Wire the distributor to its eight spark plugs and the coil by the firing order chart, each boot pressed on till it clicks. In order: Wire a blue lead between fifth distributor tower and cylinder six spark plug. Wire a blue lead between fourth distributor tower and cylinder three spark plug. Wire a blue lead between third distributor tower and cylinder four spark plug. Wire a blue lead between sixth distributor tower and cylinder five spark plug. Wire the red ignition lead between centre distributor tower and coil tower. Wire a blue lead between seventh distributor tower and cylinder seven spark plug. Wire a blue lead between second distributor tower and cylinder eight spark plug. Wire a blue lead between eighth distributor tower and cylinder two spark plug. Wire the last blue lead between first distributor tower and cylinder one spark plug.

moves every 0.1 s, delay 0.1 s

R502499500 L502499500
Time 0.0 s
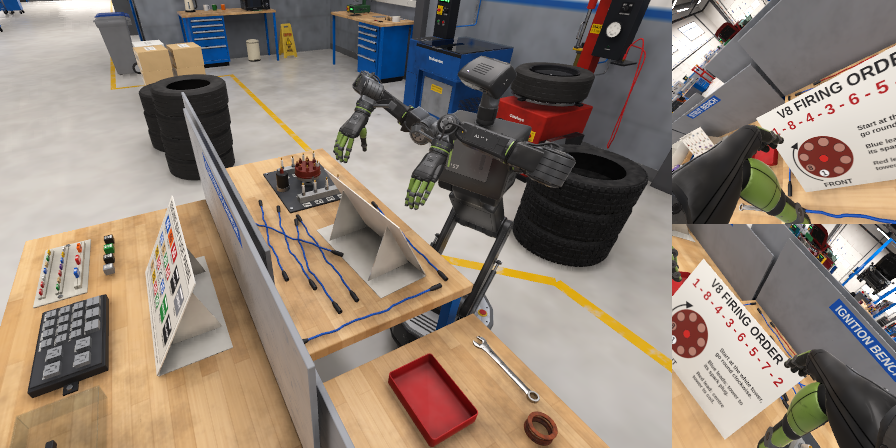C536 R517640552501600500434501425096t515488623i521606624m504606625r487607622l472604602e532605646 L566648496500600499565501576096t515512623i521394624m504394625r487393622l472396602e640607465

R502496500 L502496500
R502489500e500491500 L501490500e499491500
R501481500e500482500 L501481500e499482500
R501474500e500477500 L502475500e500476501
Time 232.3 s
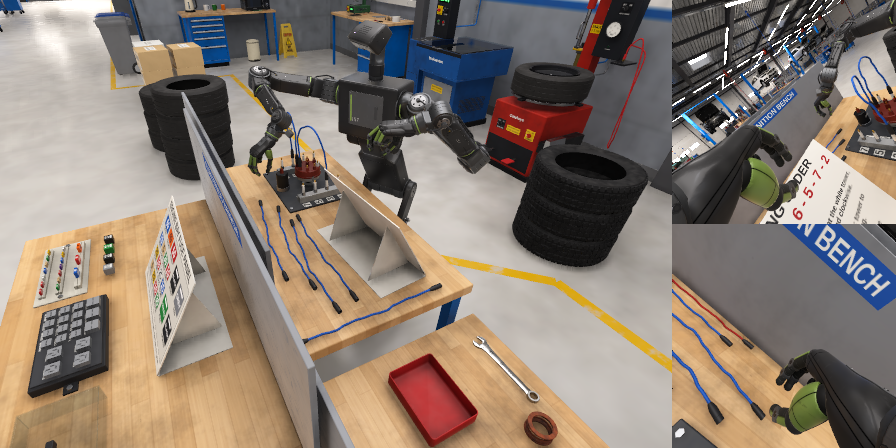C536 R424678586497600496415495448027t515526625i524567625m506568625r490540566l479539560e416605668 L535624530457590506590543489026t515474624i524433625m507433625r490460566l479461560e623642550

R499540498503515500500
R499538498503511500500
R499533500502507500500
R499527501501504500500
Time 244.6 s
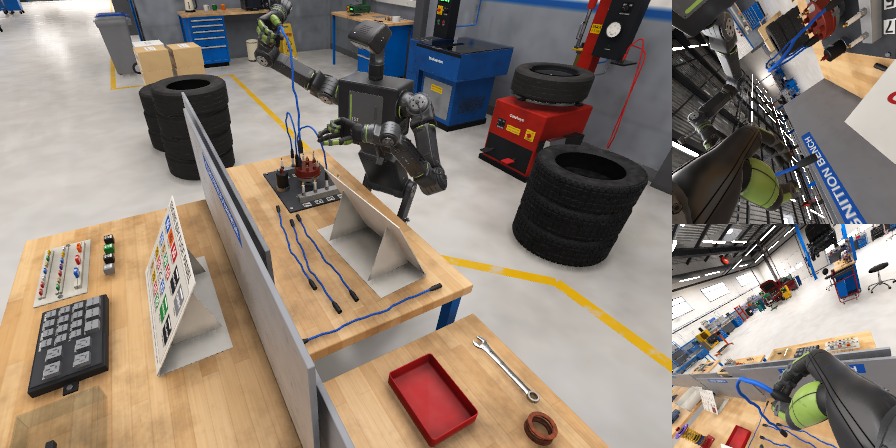C536 R449552587546541421413504451010t515532624i523557625m507557625r490543555l478542551e425583688 L490621542407509463537500407026t515474624i524433625m507433625r490460566l479461560e591667553

hold
hold
hold
hold
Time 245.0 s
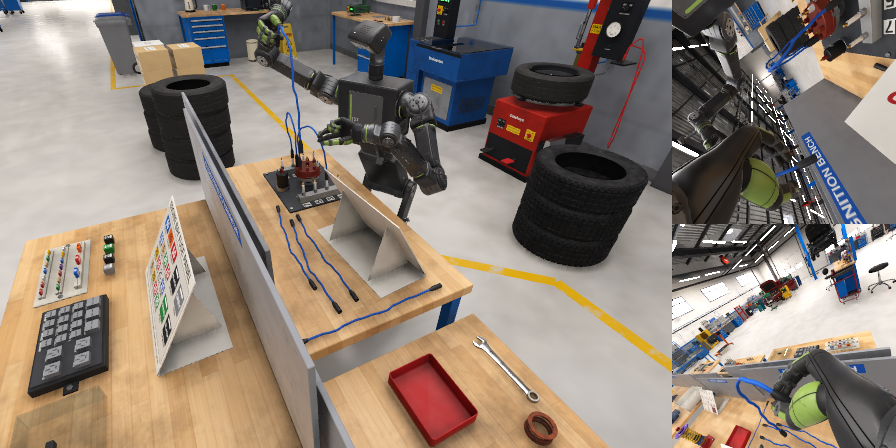C536 R449552587546541421413504451010t515532624i523557625m507557625r490543555l478542551e425583688 L490621542407509463537500407026t515474624i524433625m507433625r490460566l479461560e591667553

hold
L493501504498502499500t500502500i500498500m500498500
L484503508495502498500
L477504508494502498500
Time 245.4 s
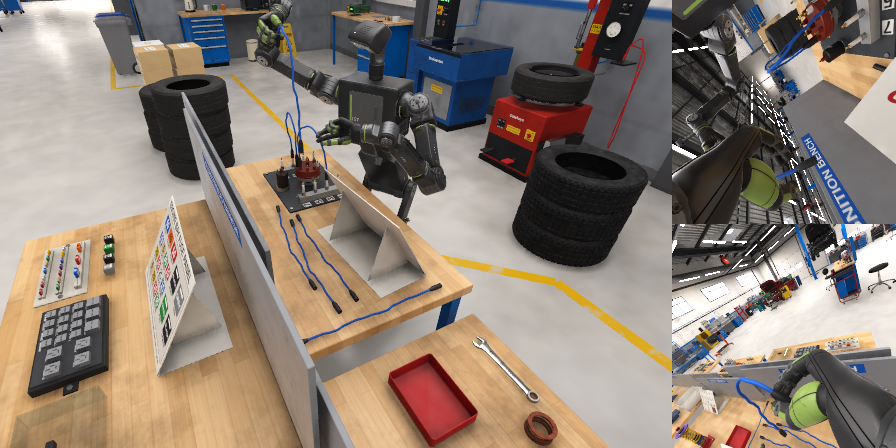C536 R449552587546541421413504451010t515532624i523557625m507557625r490543555l478542551e425583688 L488622543407509465535498406028t515475624i524432625m507432625r490460566l479461560e590667553

L476504507495502498500
L478503503497502498500
L482502498
L486501496
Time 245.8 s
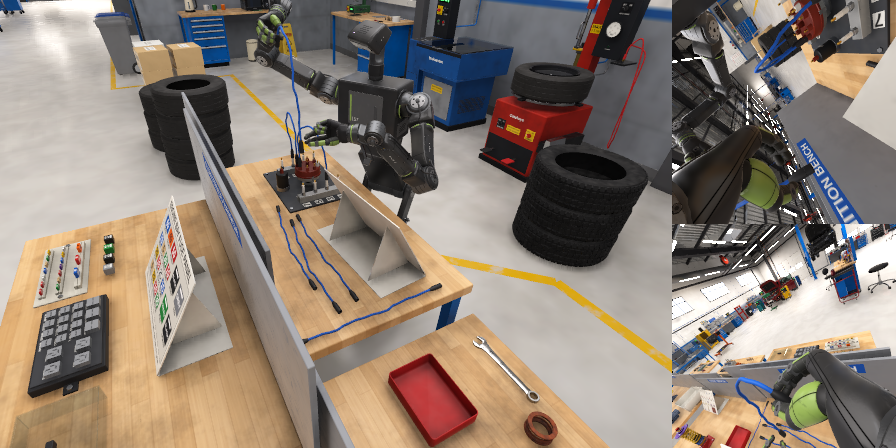C536 R449552587546541421413504451010t515532624i523557625m507557625r490543555l478542551e425583688 L478624545406510466533491406030t515476624i524431625m507431625r490460566l479461560e582665552

L488500496
L492499497
L496499499
L499500500
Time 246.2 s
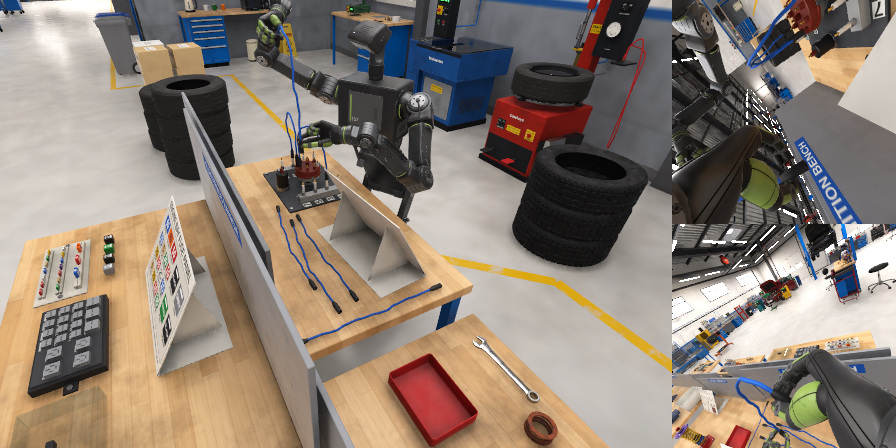C536 R449552587546541421413504451010t515532624i523557625m507557625r490543555l478542551e425583688 L473624543406510466533491406030t515476624i524431625m507431625r490460566l479461560e577664551

hold
hold
R502499501
Rt501520494i499491497
L502498500t500495500i500505500m500505500
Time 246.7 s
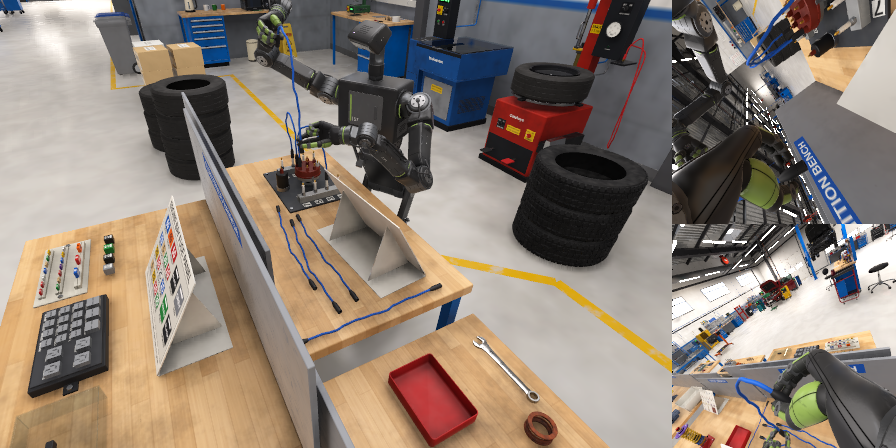C536 R449552587546541421413504451010t515532624i523557625m507557625r490543555l478542551e425583688 L472624543406510466533491406030t515476624i524431625m507431625r490460566l479461560e577664551

L503498498
L504498497t500495500i500505500m500505500
Lt500496500i500505500m500505500
Lt500496500i500505500m500505500
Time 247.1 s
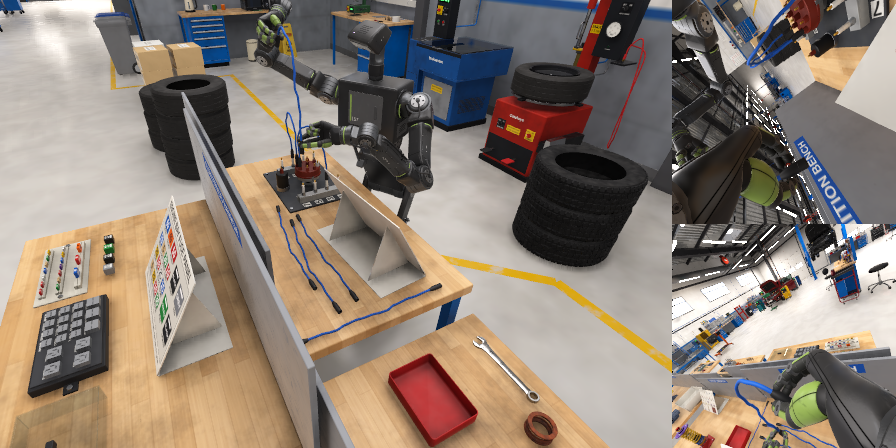C536 R449552587546541421413504451010t514532625i524556625m507558625r490543555l478542551e425583688 L473624542406510466533491406021t515471624i524435625m507436625r490460566l479461560e577664551

Lt500496500i500505500m500505500
Lt500496500i500505500m500505500
Lt500501500i500501500m500505500
Lm500505500
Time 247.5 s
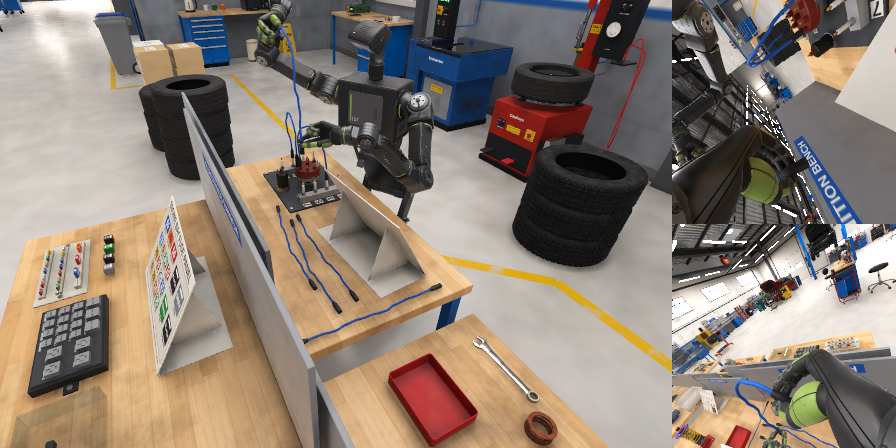C536 R449552587546541421413504451010t514532625i524556625m507558625r490543555l478542551e425583688 L473624542406510466533491406012t515468625i524440626m507442625r490460566l479461560e577664551

Lt500491497i499505498m499502498l500500499
Lt501482495i498509497m499504497r500500497l500500497
Lt502477492i498511496m499506496l501500497
Lt503480493m500508496r500500497
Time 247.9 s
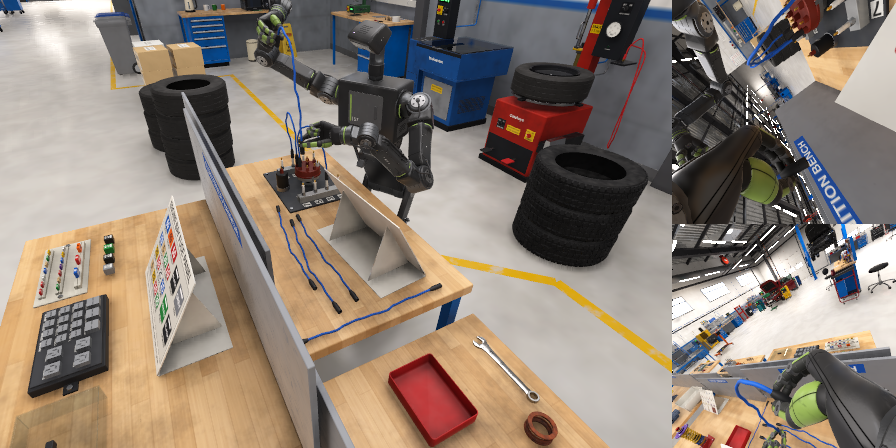C536 R449552587546541421413504451010t514532625i524556625m507558625r490543555l478542551e425583688 L473624542406510466533491406009t515466624i524441625m506443625r490460564l478461558e577664551

Lr500500497l501499498
Lt502481493l500500498
Lr500500497l500500498 B498500497
Rt502520493 Lr500500497l500500498 B492500488
B482500474
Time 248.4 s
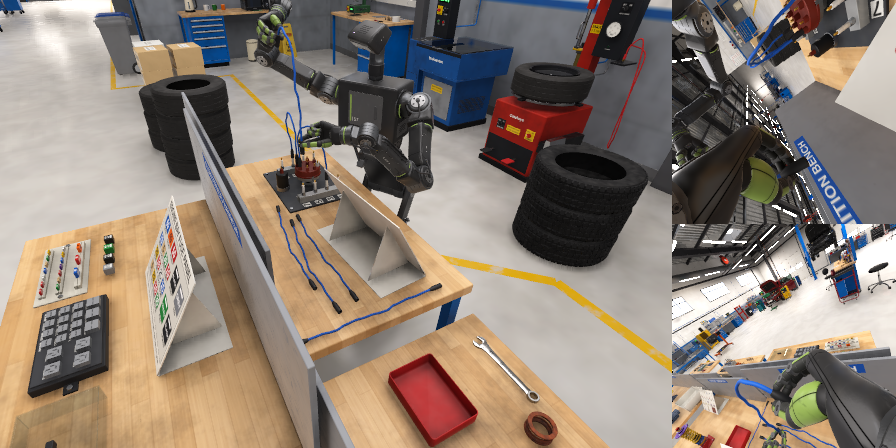C536 R449552587546541421413504451010t514532625i524556625m507558625r490543555l478542551e425583689 L473624542406510467533491406008t515466624i524441625m507444625r490460560l479460555e577664551

Lr500499497l500499498 B472500459
B463500446
B456500437
Lr499499499l500499499 B451501430
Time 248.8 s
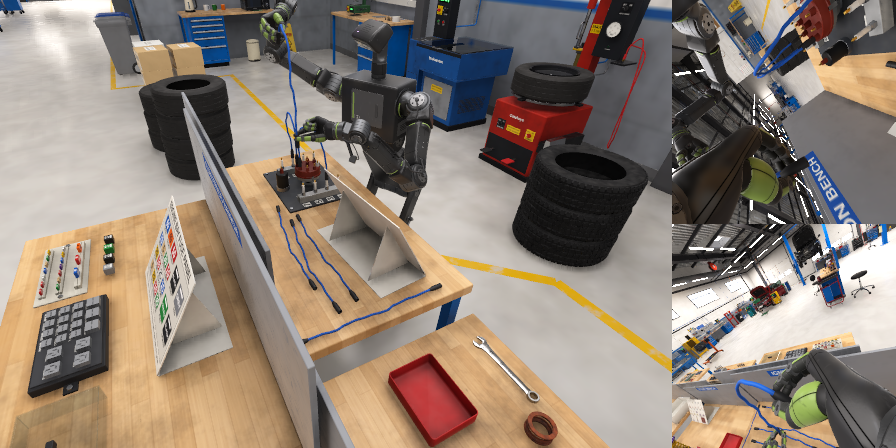C536 R448553607537541417408504461010t514532625i524556625m507558625r490543555l478542551e435583711 L467624559403510477522491403008t515466624i524441625m507444625r491459557l479459552e572664557

B449502427
B450502427
Lr500498499 B452501429
B456501435
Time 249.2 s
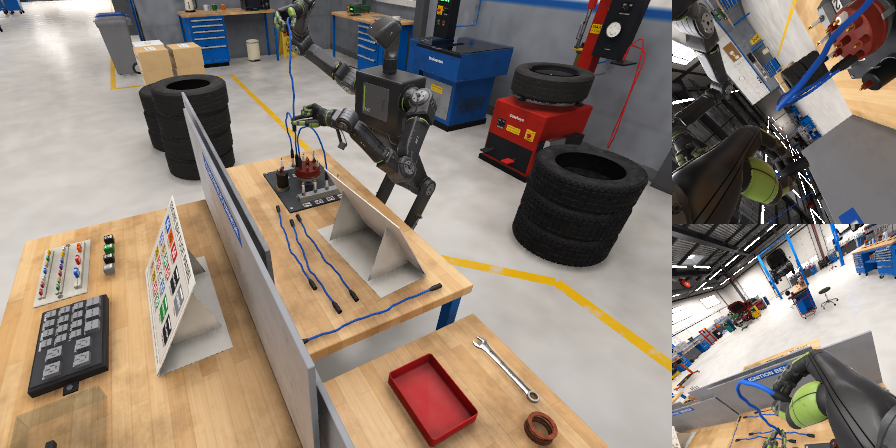C536 R452552642521541411402504479010t514532625i524556625m507558625r490543555l478542551e463582750 L462624592401510496504491400008t515466624i524441625m507444625r490458556l478458551e563664571

B462501445
B470500457
Rt503520493 B479500469
L499500497500500500500 B490500484
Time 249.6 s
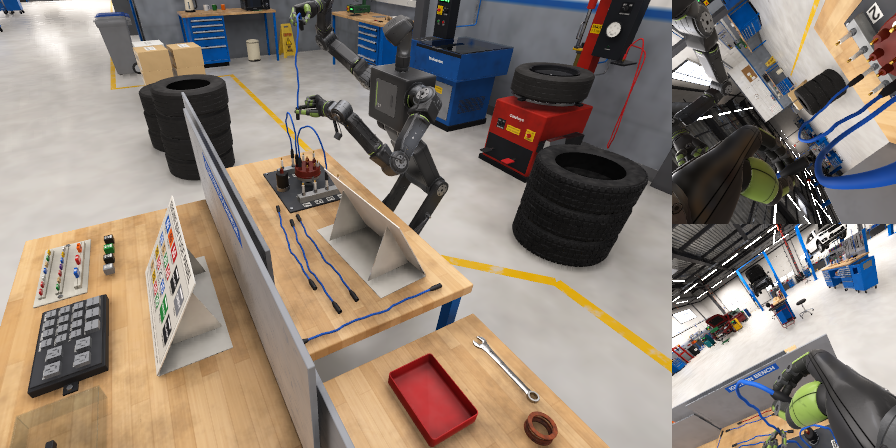C536 R464552676503541409400504499010t514532625i524556625m507558625r490543555l478542551e490583776 L463624625402510515484491402008t515466624i524441625m507444625r490457556l478458551e558664582

hold
hold
hold
hold
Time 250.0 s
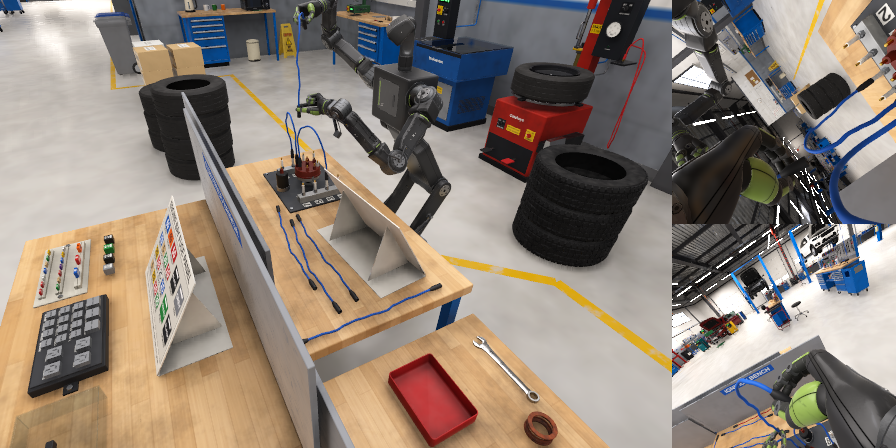C536 R465552679500541409400504502010t515533625i524557625m507558625r490543555l478542551e494583779 L463624628402510518481491402008t515466624i524441625m507444625r490457556l478458551e558664584

hold
hold
L502499500
hold
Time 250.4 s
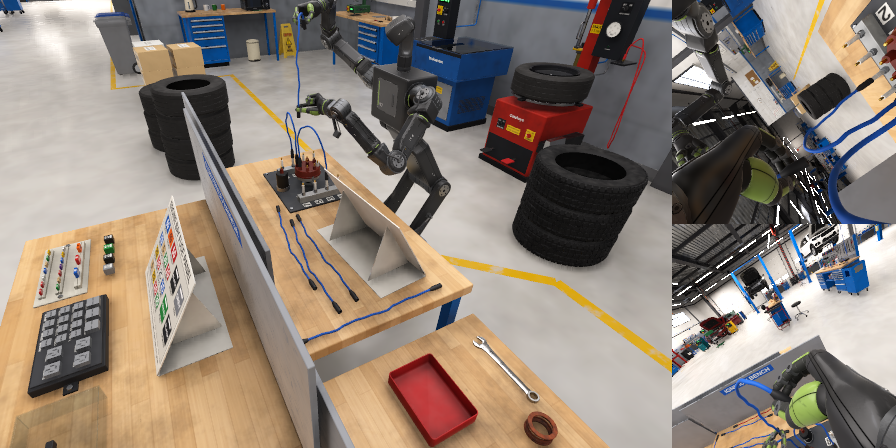C536 R465552680500541409400504502010t515533625i524557625m507558625r490543555l478542551e494583780 L463624629402510518481491402008t515466624i524441625m507444625r490457556l478458551e558664584

hold
hold
R501500501 L503497500
R496509502498500501500 L507488503501499500500
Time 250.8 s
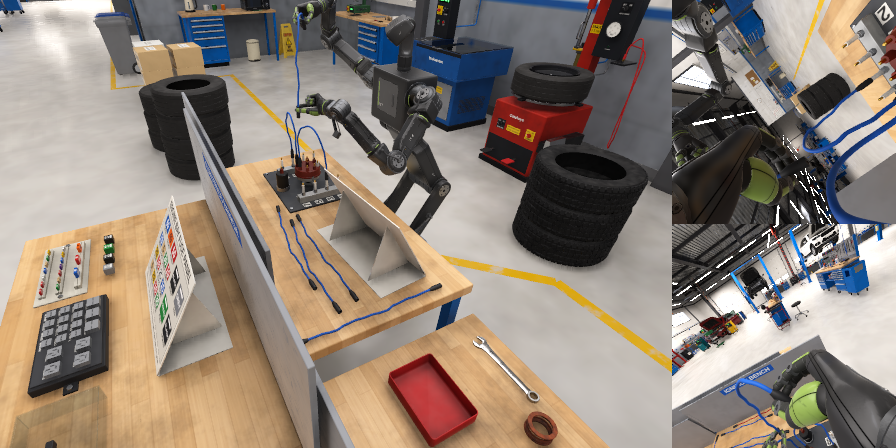C536 R465553679500541409400504502010t515533625i524557625m507558625r490543555l478542551e494583779 L462624629402510518481491402008t515466624i524441625m507444625r490457556l478458551e558664584

R488520504495500501500 L511477506501497500500
R481530505494499500500 L514469508501496500500
R477536506493499501500 L516465509502496500500
R474541507492499501500 L518465509503496500500
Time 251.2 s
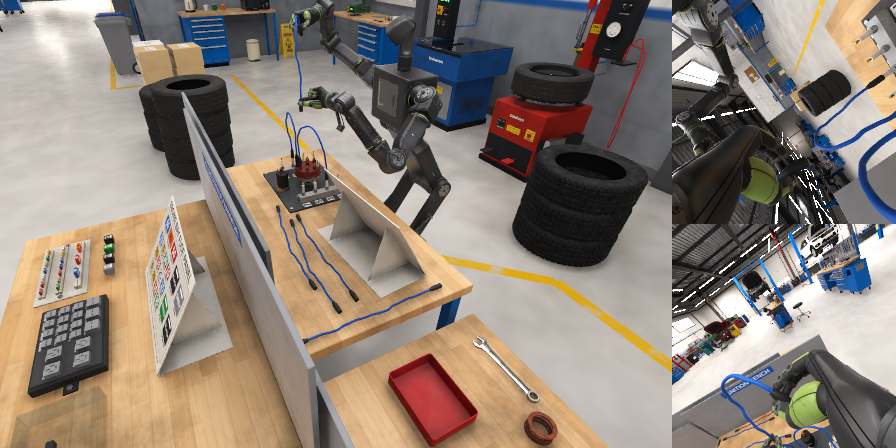C536 R460560681500536407400503501010t515533625i524557625m507558625r490543555l478542551e494590784 L466616631402510514485492401008t515466624i524441625m507444625r490457556l478458551e556661582

R472544507491499501500 L520468508502496500500
R471545507491499501500 L520477505502496500500
R471545507491499501500 L519490501502496501500
R471545507491499501500t503520493i497490496m499491497e509520512 L518506496502497501500
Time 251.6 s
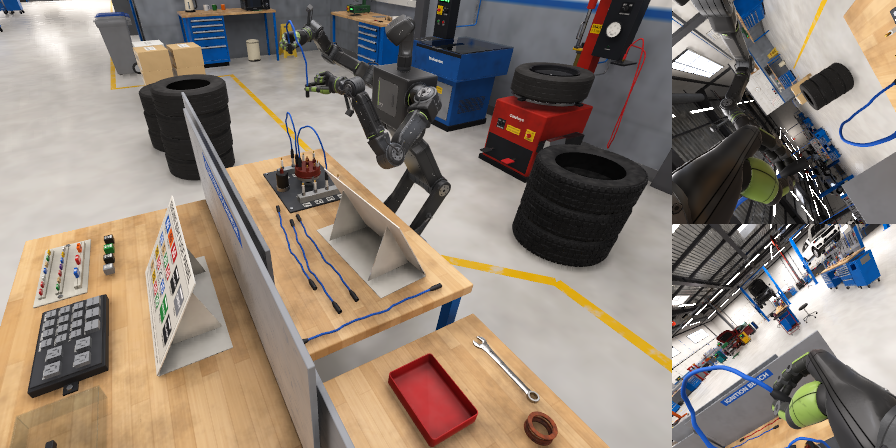C536 R447579684501524403400502499010t515533625i524557625m507558625r490543555l478542551e495605792 L473604634401510508491496400008t515466624i524441625m507444625r490457556l478458551e554654580

R471546506491500501500 L517519491502497500500
R470545506490500502500 L517531488502497500500
R472544506491499501500 L515537487502497500500
R479536504493499501500 L512534489
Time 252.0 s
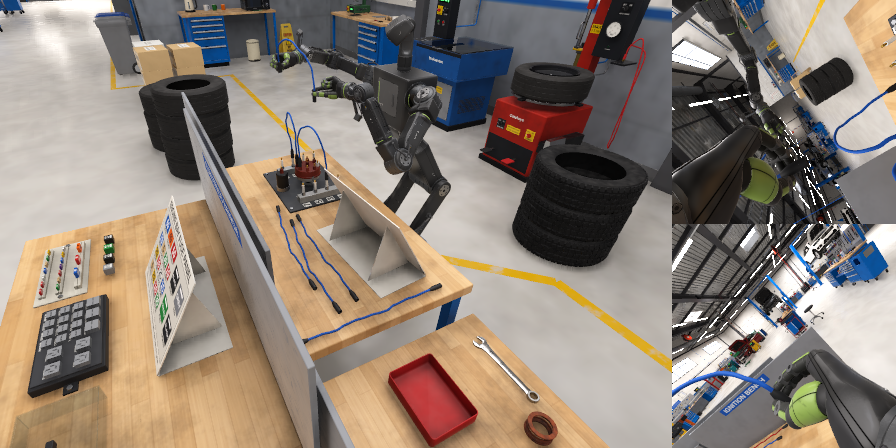C536 R434599686502511401400500498010t515533625i523557625m506558626r490543555l478542551e498613796 L480611631400509504496499400008t515466624i524441625m507444625r490457556l478458551e564661578

R488525502495500501500 L510526491500499500500e526519504
R492522501496500500500 L509524492500499500500
R493521500496500500500 L509523492501499500500
R497519499 L507520493501498500500
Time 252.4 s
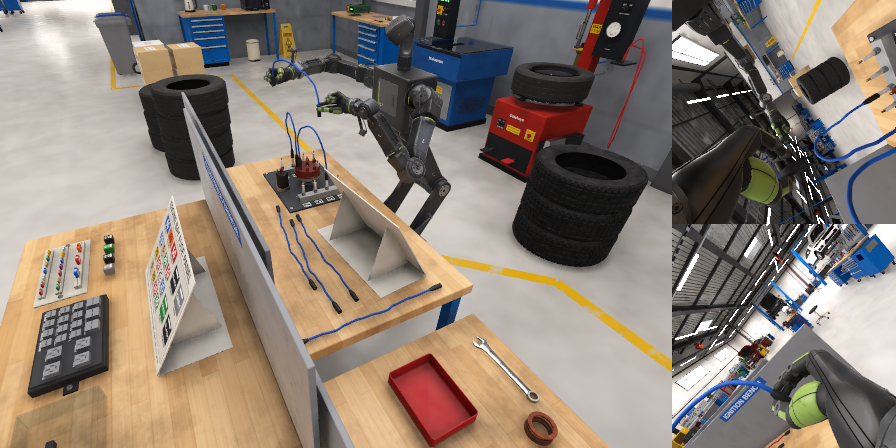C536 R427613688503503400400499497010t515533625i523557625m506558626r490543555l478542551e497618795 L484624627400509502498499400008t515466624i524441625m507443625r490457556l478458551e577670579

R500518498498500500500 L506518493
R503517498498500500500 L506517494500499500500
R503517498498500500500 L506517494
R504519497 L506518494501499500500
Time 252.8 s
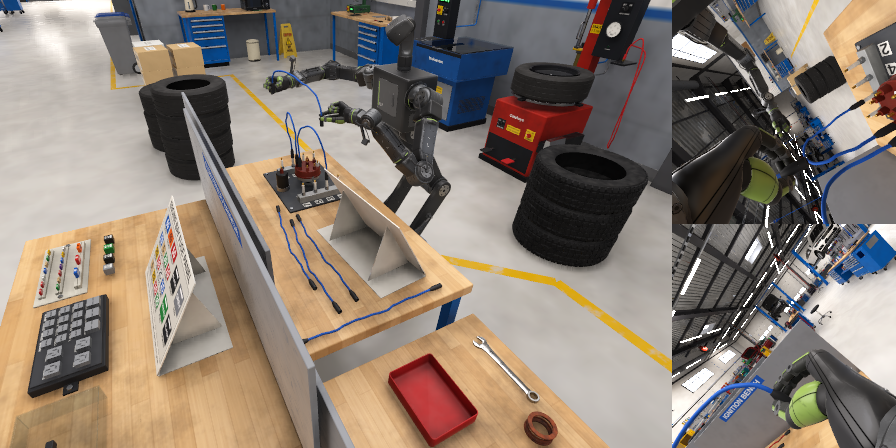C536 R426621687503500400400498497010t515533625i523557625m506558626r490543555l478542551e496628794 L487633624400509500500500400008t514466624i524442625m507443625r490457556l478458551e586675580

R508521494499500500500 L505520493
R513525492 L504523493500499500500
R516527492499501500500e509537495 L503524493500498500500
R522533489 L500526493
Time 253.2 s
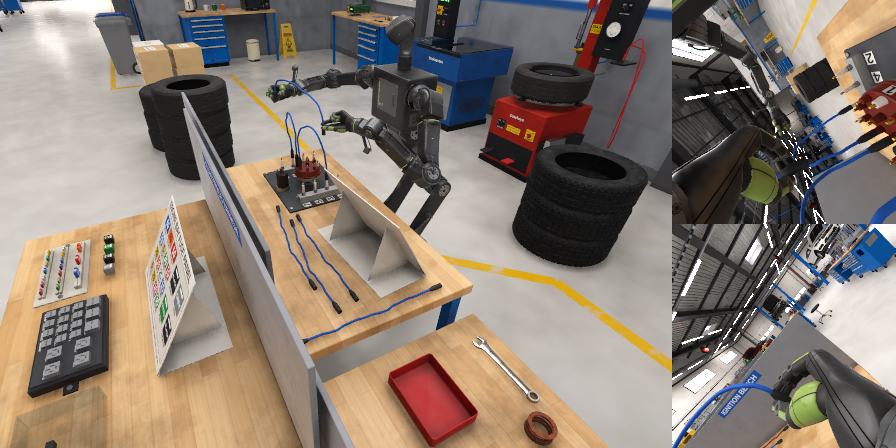C536 R430630685503499400400498497010t515533625i523557625m506558626r490543555l478542551e498640793 L488642621400509499501501400008t514466624i524442625m507443625r490457556l478458551e595678582

R528539486 L495527494501499500500
R530543485 L489526496
R530543484 L485523497
R530543484499500500500 L482521498
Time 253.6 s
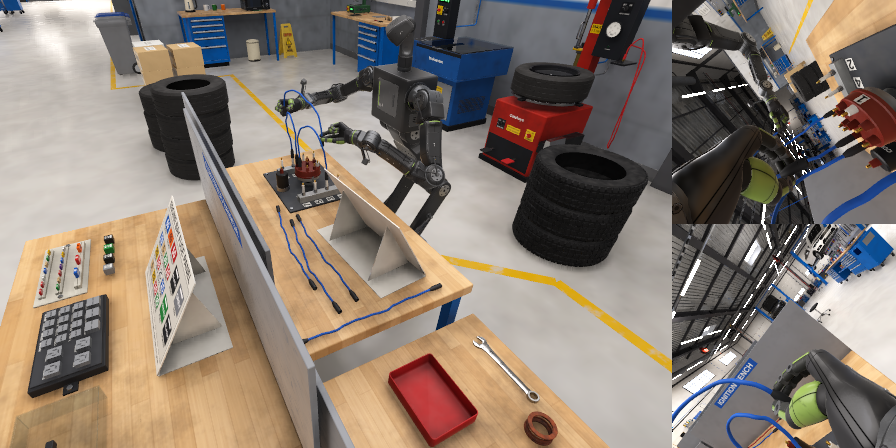C536 R440646679503498400400498497010t515533625i523557625m506558626r490543555l478542551e506659789 L486653619400509498503502400008t514466624i524442625m507443625r490457556l478458551e598681586

R530542484t503519493m499490495 L480518499
R528539483500500500500 L480517500
R524534483 L481515500
R520528484 L484513500
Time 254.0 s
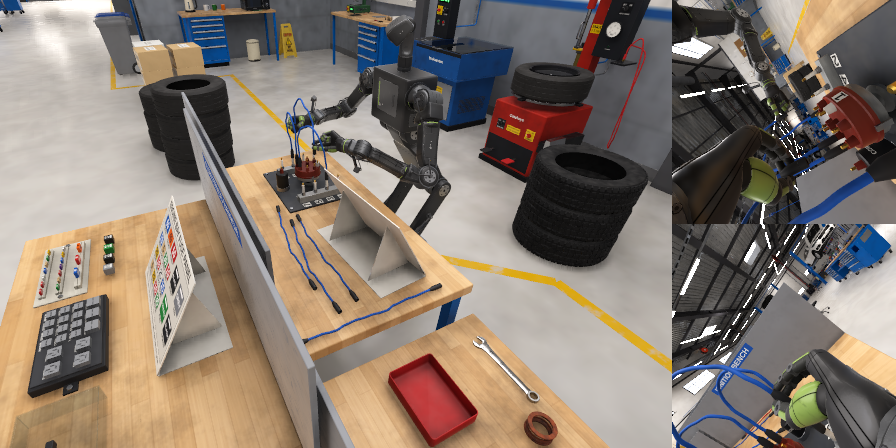C536 R453664673503497400400498497010t515532625i523557625m506557626r490543555l478542551e519677782 L477662618400509498502502400008t514466624i524441625m507443625r490457556l478458551e593684590

R515521486 L487510500
R509513490 L491507500
R505507493 L495504500
R502502496 L498501500
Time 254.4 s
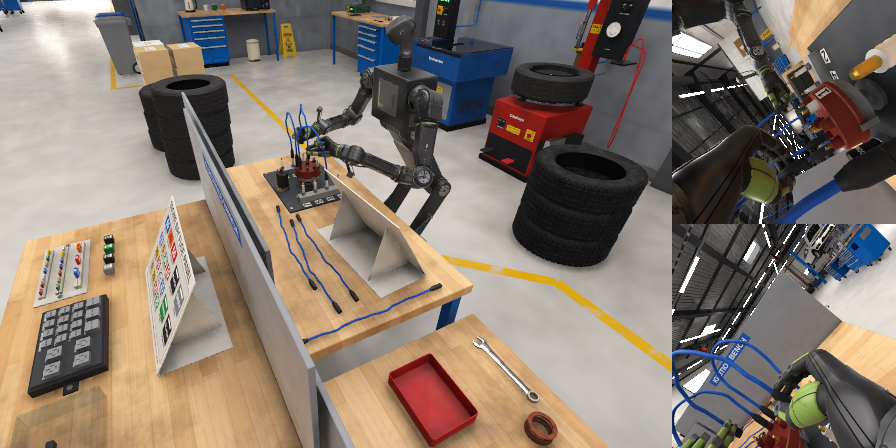C536 R459674667503497400400498497010t515532625i523557625m505557625r490543555l478542551e526685776 L471667618400509498502502400008t514466624i524441625m507443625r490457556l478458551e588685593

L500500500
R501499500
hold
Rt502520494i499490496m500491496
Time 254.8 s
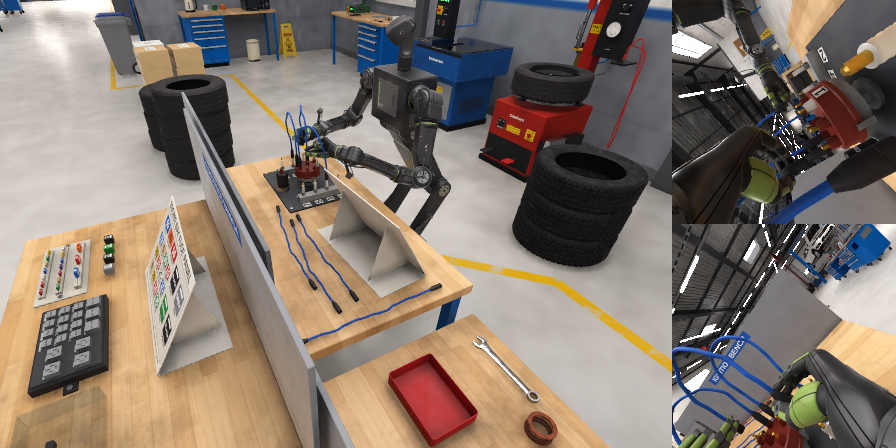C536 R460675666503497400400498497010t515532625i523557625m505557625r490543555l478542551e526685775 L470667618400509498503502400008t514466624i524441625m507443625r490457556l478458551e588686593

hold
hold
hold
hold
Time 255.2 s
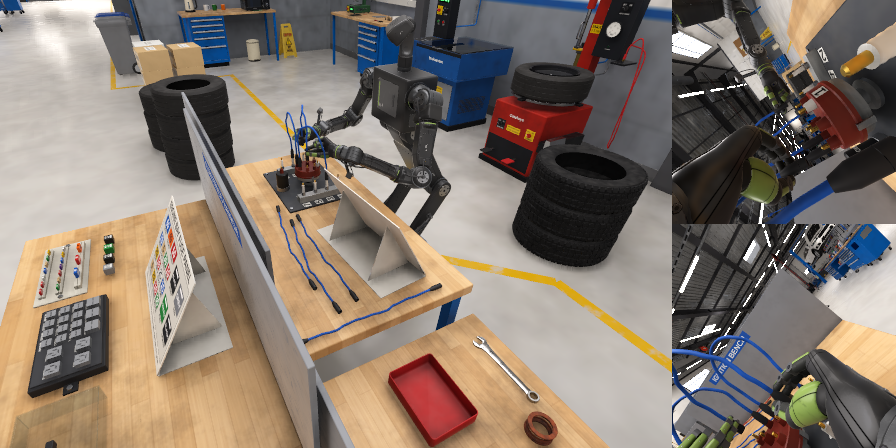C536 R460675666503497400400498497010t514532625i525556625m506558626r490543555l478542551e526685775 L470667618400509498503502400008t514466624i524441625m507443625r490457556l478458551e588686593

R500498500
hold
hold
hold
R502507502500501500500 L500504502501500499500
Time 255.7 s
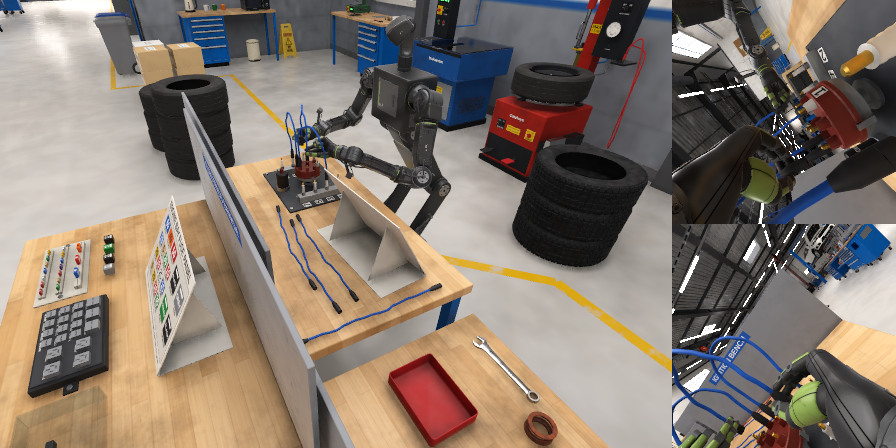C536 R459675666503497400400498497010t514532625i525556625m506558626r490543555l478542551e526685775 L470667618400509498503502400008t514466624i524441625m507443625r490457556l478458551e588686593

R502515503500501499500 L499508504
R501519503 L499511504502500499500
R501518502500500499500 L500510503
R501514502 L500508502501500499500
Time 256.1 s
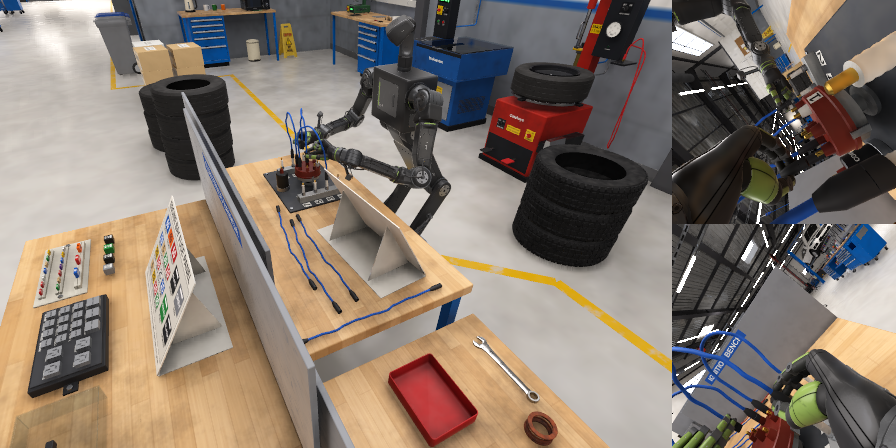C536 R460680666502497400400499498010t514532625i525556625m506558626r490543555l478542551e528686774 L469671619401511498503504400008t514466624i524441625m507443625r490457556l478458551e588687594

R501508501 L501504501
L501501500
hold
R501499500
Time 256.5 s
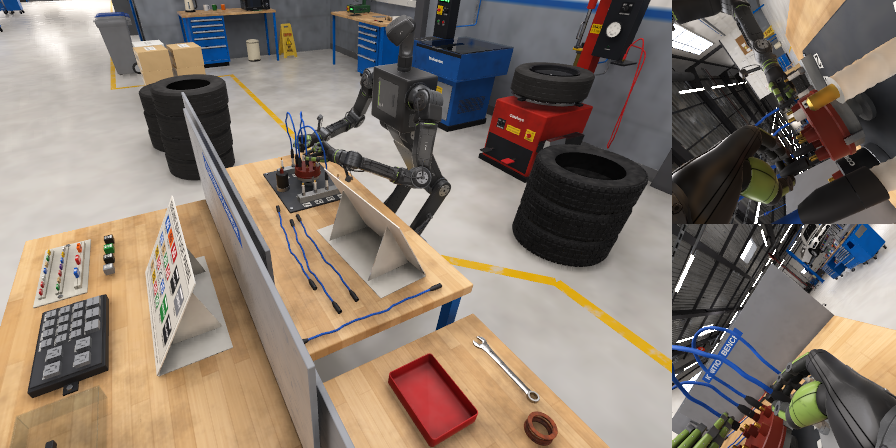C536 R460685667502498400400500498010t514532625i525556625m506558626r490543555l478542551e529687774 L469673619401512498503505400008t514466624i524441625m507443625r490457556l478458551e588687596

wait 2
R502500500 L502500500
R502501500
R501502500 L501501500
R501502500 L501502500
R501502500 L501503501
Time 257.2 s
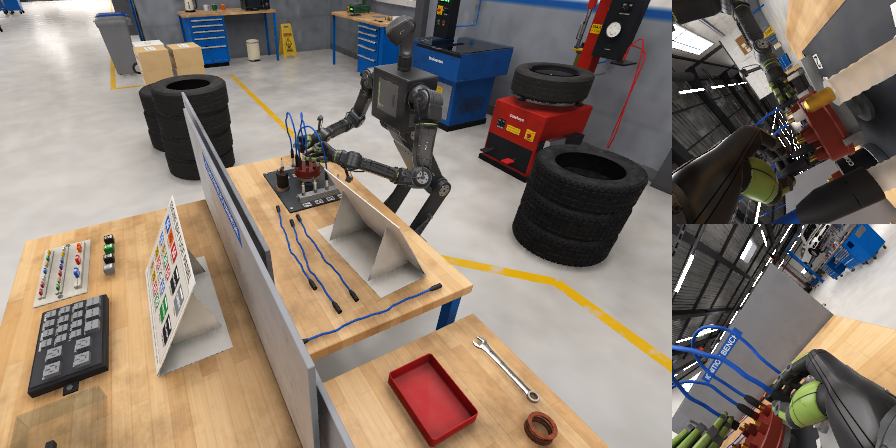C536 R460686667502498400400500498010t514532625i525556625m506558626r490543555l478542551e530687773 L469674619401512498503504400008t514466624i524441625m507443625r490457556l478458551e588687596

R501502500 L501503500
R501503500 L501503500
R501503500 L501502500
L501502500
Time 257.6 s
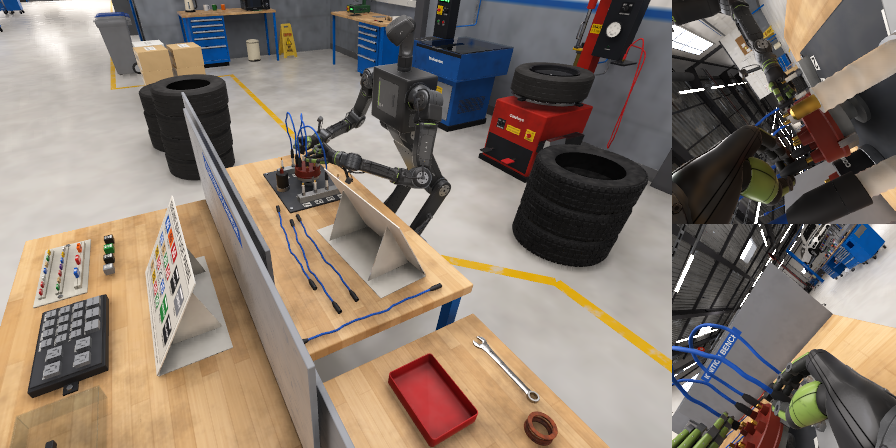C536 R460687667502497400400500498010t514532625i525556625m506558626r490543555l478542551e530687773 L469675619401511498503505400008t514466624i524441625m507443625r490457556l478458551e589688596

Rm500490495
hold
hold
L500502500t504472488i497516494m498513494r500500501
L500503499499500499500t506464482i496520492m498517491
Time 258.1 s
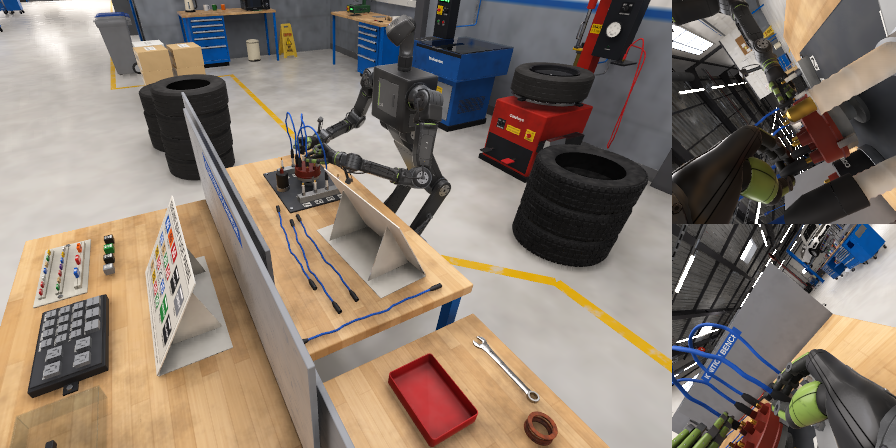C536 R460687667502497400400500498010t515532625i525556625m507558626r490543555l478542551e530687773 L469676619401511498503505400008t514466624i524441625m507443625r490457556l478458551e589688597

Lt506464481i496520491
L500503500t506463481r500500499
L500506499i496521491m497517490
L500508498
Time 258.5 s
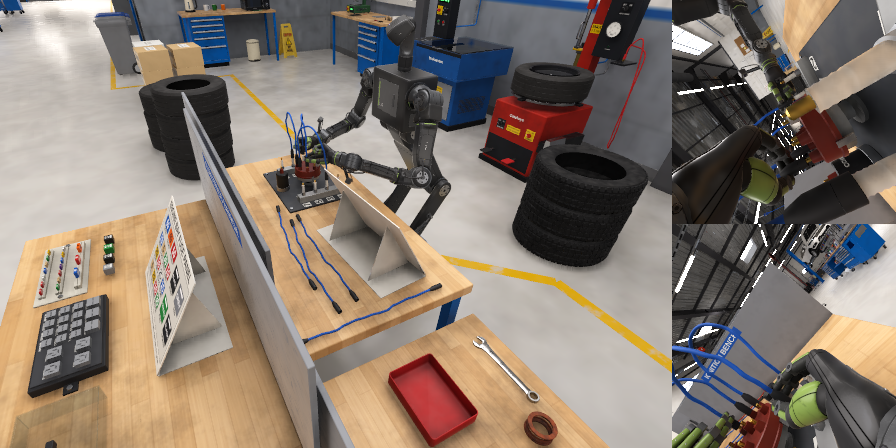C536 R460687667502497400400500498010t515532625i525556625m507558626r490543555l478542551e530687773 L469676619401511498503504400007t514465624i523442625m509444625r490457556l478458551e588688596

L500510498
L499510499
L499511499
L499513498500500499500
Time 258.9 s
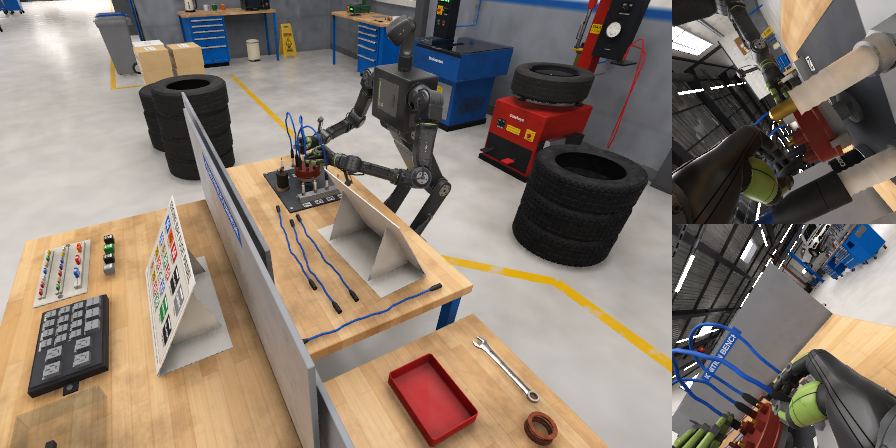C536 R460687667502497400400500498010t515532625i525556625m507558626r490543555l478542551e530687773 L469677618401511498503504400007t512465624i516441625m504444624r490457556l478458551e588688597

hold
Rt503520493m499489494
L500511499
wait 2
L502512501
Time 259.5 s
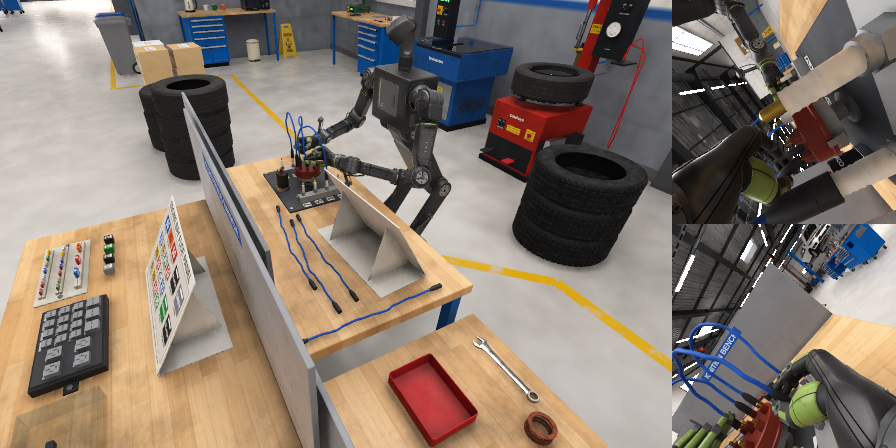C536 R460687667502497400400500498010t515533625i525556625m507558625r490543555l478542551e530687773 L468678618401510498503504400007t511465623i516441625m504444624r490457556l478458551e588689598

L503512503
L503512504
L502512504
hold
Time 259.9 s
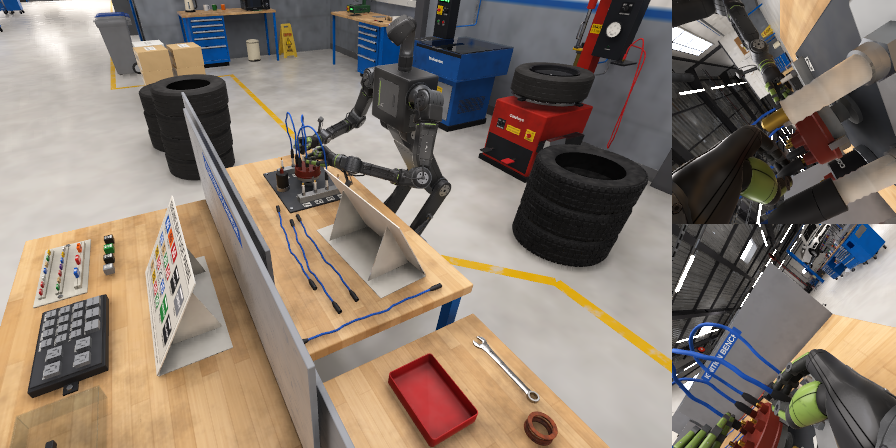C536 R460687667502497400400500498010t515533625i525556625m507558625r490543555l478542551e530687773 L469678619401510497503504400007t510465623i516441625m504443625r490457556l478458551e589689598

hold
L501508500
hold
Rt504520493
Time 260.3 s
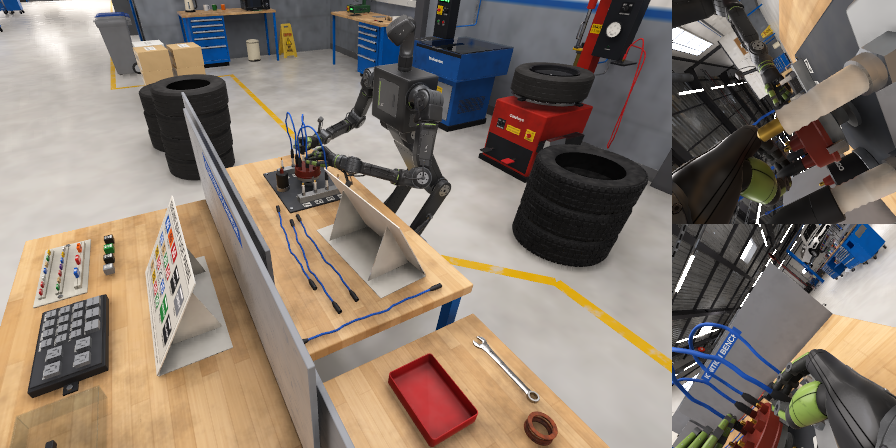C536 R460687667502497400400500498010t515532625i525556625m507558625r490543555l478542551e530687773 L469679620401510497503504400007t508465623i516442625m504443625r490457556l478458551e589689598

R500501500500500499500t505529487i496486494m498484491r500500501l500500501 L501507500t506480493i503514495m501510496
Rt506537482i495482492m498480489 L501506500t499500500i500501500m500501500
R499501500t506537481 L501505500t500502500i499498500m500498500
R499502499i496481491m498480488 L501503500t501503500i498496500m499496500
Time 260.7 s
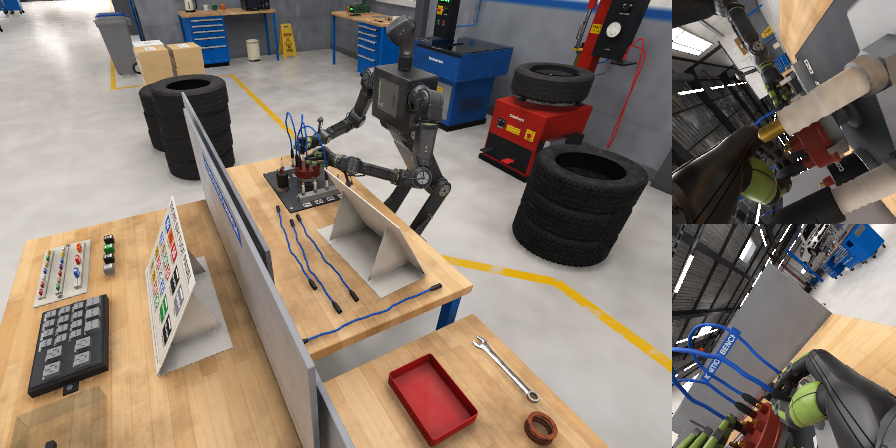C536 R460687667502497400400500498009t515533624i524556625m506558625r490543556l478542551e530687773 L469679620401511497503504400009t508466624i517441626m505443625r490457556l478458551e589689598

R501504499t506536482r500500499l501500499 L501499500t504508500i500492500m500492500r500501502l500501501
R503506500t504539480i495480491m500481490 L501497500t506508500i504494500m501493500r500503503l500501504
R504507500 L501496500t505505501i505496500r500501505l500501503
R504509499 Lt504500501m501498500r500501503l501501505
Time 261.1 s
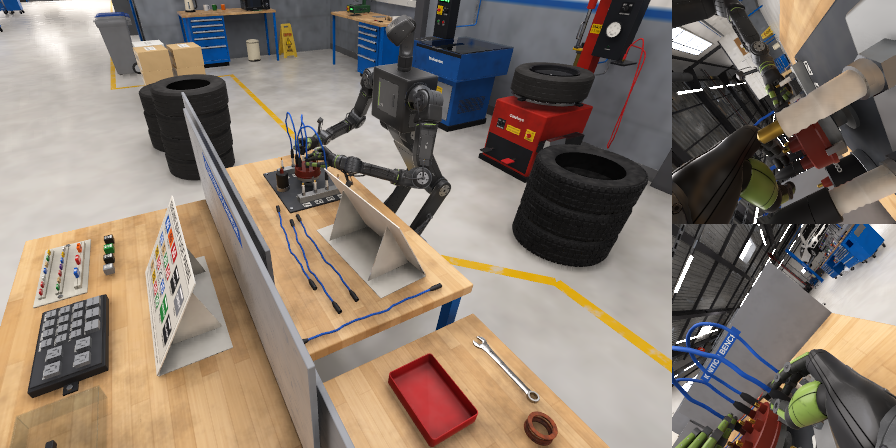C536 R460688667502497400400500497008t518533625i529555625m507557625r490543556l478542551e530688773 L469680620401512498503504400024t510474624i517434626m504435625r490458558l478459553e589689598

R504510499 Li503499500m501499500r500500502l501501504
R505512499 Li503499500r500500502l501501504
R505512498 Lm501500500r500500502l500500502
R504512498t503540480i490482492m501478489 Lt501500500r500500502l500500502
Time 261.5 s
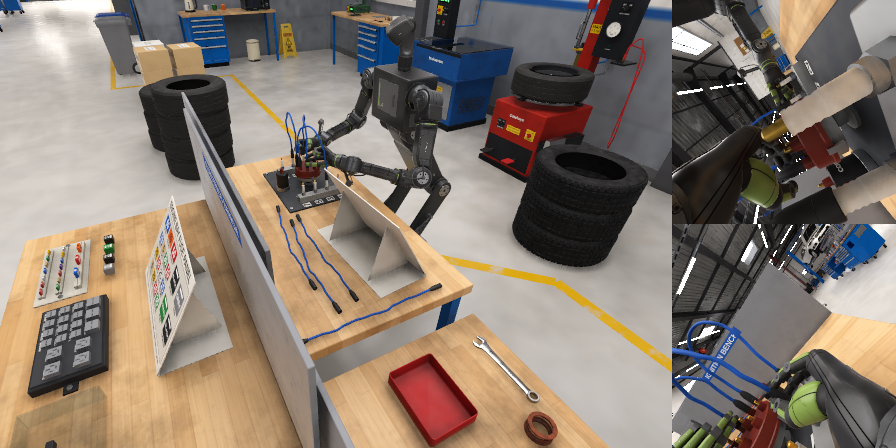C536 R461690667502496400400499498008t518534624i530555625m504559626r490543556l478542551e531688772 L469679620401512498503504400026t514474625i523433626m506433625r490459562l479461558e589689598

Lr500500502
Lr500500502
Ri490479491m499477488 Lr500500502
R503507498
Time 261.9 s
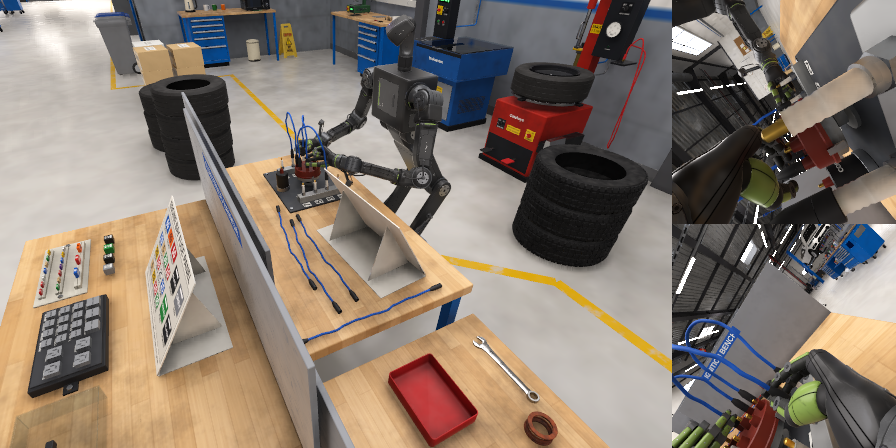C536 R461691667502496400400499498008t519536624i530558626m506560627r490543556l478542551e532689772 L469679620401512498503504400026t515474625i523432626m506433625r490459565l478461560e589689598

Lr500501501
L500500498
hold
L500499499
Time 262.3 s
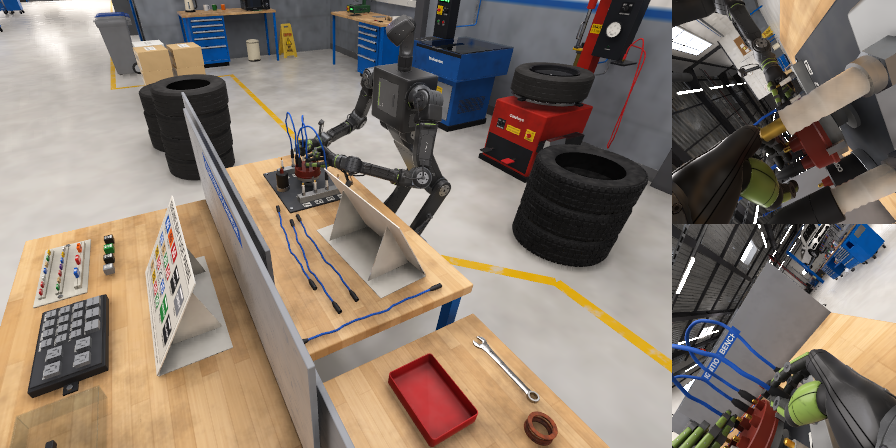C536 R461691667502496400400499498008t519536624i530558626m505560627r490543556l478542551e532689772 L469679619401512498503504400026t515474625i523432626m506433625r490460566l479461560e589689598

hold
hold
R503506499m500476487l500500501 L508497500500500501500
R502504499t499528487i491483493m501483491r500499502l500499501 L516494499500499502500
R501503499t497508496i493496497m501497496r500498507l501499503 L524490499501499501500
